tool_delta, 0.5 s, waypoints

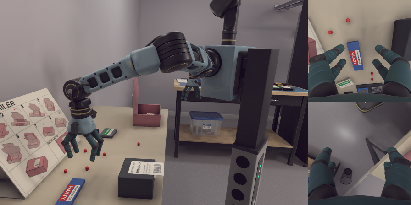R 271 332 1428, 0 100 0, -87 0 -49, 112, tips 19 -67 131, 19 66 131, -19 66 131, -19 -66 131. L -225 350 634, 2 100 2, 98 -1 -21, 63, tips 19 40 131, 19 -39 131, -19 -40 131, -19 39 131. Base. Camera 464, 1 25 97, 100 -3 0

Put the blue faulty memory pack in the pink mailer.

R500500500500500500499i500500500m500500500r500500500 L424484501501498479501t500500500i500498500m500500500r500502500 B500500500
